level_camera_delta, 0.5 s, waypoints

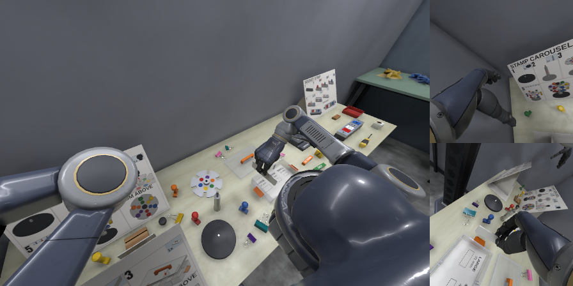R 201 513 387, -5 100 -4, -78 -6 -62, 0, tips 15 39 124, 24 51 125, 5 51 125, -10 43 56, -22 41 51. L -491 294 65, -1 100 0, 81 0 -58, 96, tips 15 12 123, 21 -106 124, 4 -106 125, -13 -107 122, -28 -104 102. Base. Camera 668, 0 68 73, 100 0 0

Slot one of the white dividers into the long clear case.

R580554533500506500501t501515494i498492497m500493496r500500500l500501500 L500500500 B500500500
